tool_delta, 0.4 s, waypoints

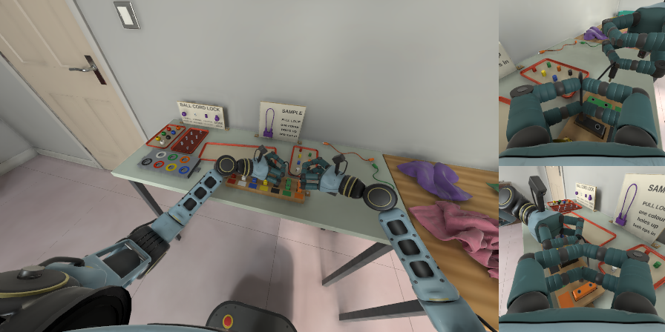R 171 401 386, -70 24 68, 70 0 72, 0, tips 19 -3 109, 19 6 110, -19 6 108, -19 -5 109. L 130 435 421, 95 24 20, 21 1 -98, 0, tips 19 7 109, 19 -8 109, -19 -6 109, -19 7 109. Base. Camera 513, 0 71 70, 100 0 0

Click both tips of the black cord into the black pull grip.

R500500500500500500501t500513488i500480480m500483484r500518483 L488500503500500500500t500486488i500520481m500518482r500481482 B500500500
